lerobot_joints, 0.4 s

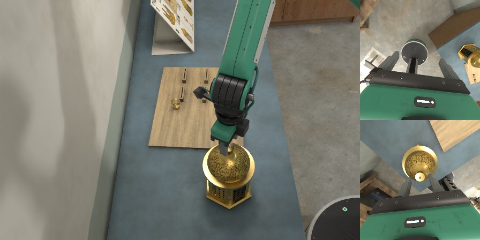R joints -19 126 -11 119 -70 47 -84, 434 -486 263, 0 0 -100, -95 -31 0, 48. L joints 107 16 -94 102 -74 88 -95, 501 -27 400, 0 0 -100, 0 -100 0, 110. Torso joints 805. Base. Camera 788 -156 1026, -33 -50 -80, -75 65 -10
{"right_j1.pos": -19.2, "right_j2.pos": 125.9, "right_j3.pos": -10.6, "right_j4.pos": 118.6, "right_j5.pos": -69.8, "right_j6.pos": 47.5, "right_j7.pos": -84.0, "right_grip.pos": 44, "left_j1.pos": 107.2, "left_j2.pos": 16.1, "left_j3.pos": -93.7, "left_j4.pos": 101.8, "left_j5.pos": -73.8, "left_j6.pos": 87.7, "left_j7.pos": -95.1, "left_grip.pos": 100, "t1.pos": 805.2, "forward.pos": 0.0, "left.pos": 0.0, "turn_left.pos": 0.0}

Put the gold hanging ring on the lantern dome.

{"right_j1.pos": -8.1, "right_j2.pos": 125.4, "right_j3.pos": -16.1, "right_j4.pos": 116.0, "right_j5.pos": -64.6, "right_j6.pos": 55.0, "right_j7.pos": -92.0, "right_grip.pos": 33, "left_j1.pos": 107.2, "left_j2.pos": 16.0, "left_j3.pos": -93.7, "left_j4.pos": 101.6, "left_j5.pos": -73.8, "left_j6.pos": 87.8, "left_j7.pos": -95.2, "left_grip.pos": 100, "t1.pos": 804.8, "forward.pos": 0.2, "left.pos": 0.0, "turn_left.pos": 0.0}
